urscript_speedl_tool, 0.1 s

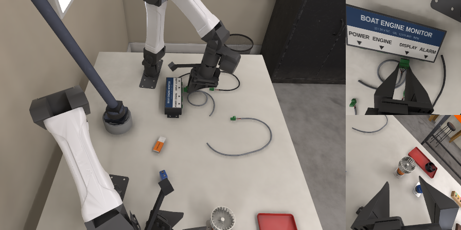R 46 609 193, 75 61 24, 62 -53 -58, 75. L 69 693 731, -16 99 1, 0 -1 100, 19. Camera 1524, 1 76 65, 100 -1 0

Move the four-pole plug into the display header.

speedl(in_tool([0.000, 0.000, 0.000, 0.00, 0.00, 0.00]), a=5) # right
rq_move(0) # right
speedl(in_tool([0.012, -0.015, 0.002, -0.02, 0.00, 0.09]), a=5) # left
rq_move(205) # left
